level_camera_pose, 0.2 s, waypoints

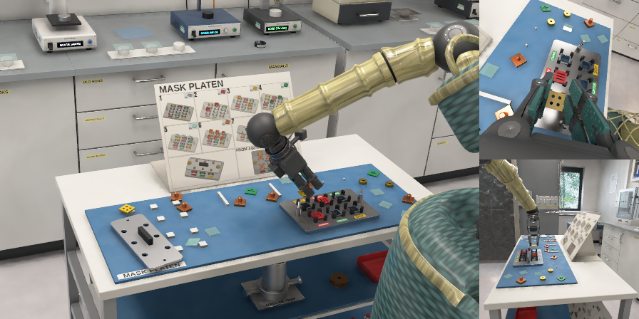R 229 871 1562, 57 77 29, 45 1 -89, 29. Camera 963, 3 46 89, 100 -6 0
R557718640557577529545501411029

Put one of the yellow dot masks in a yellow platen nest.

R559721641557577529544501410020
